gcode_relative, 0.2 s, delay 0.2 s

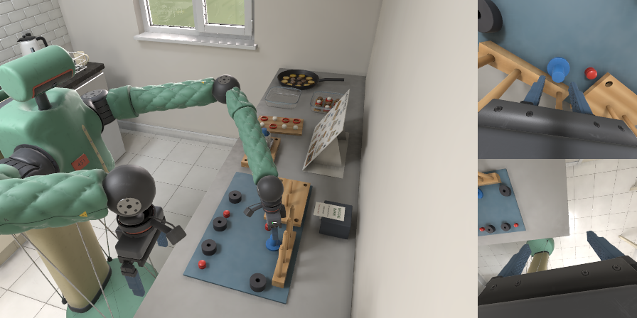R 654 -490 1311, 0 0 -100, 0 -100 0, 110. L 866 -40 953, 10 3 -99, -26 97 0, 47. Base. Camera 934 -866 1900, -18 78 -60, 98 21 -3

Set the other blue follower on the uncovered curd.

M100 (base) 0.0 -0.1 0.0
